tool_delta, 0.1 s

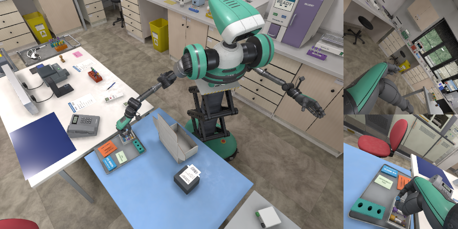R -302 975 685, 7 99 -13, -88 -1 -48, 2, tips 15 34 124, 16 57 126, 7 45 63, -10 42 56, -22 42 51. L 808 847 747, -19 6 -98, -97 -15 18, 96, tips 15 12 123, 21 -106 124, 4 -106 125, -13 -107 122, -28 -104 102. Base. Camera 1070, -1 75 66, 100 2 0

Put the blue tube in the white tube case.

R478512504501481499498t502512496i502488496m500500500r500500501l501499501 L500500500
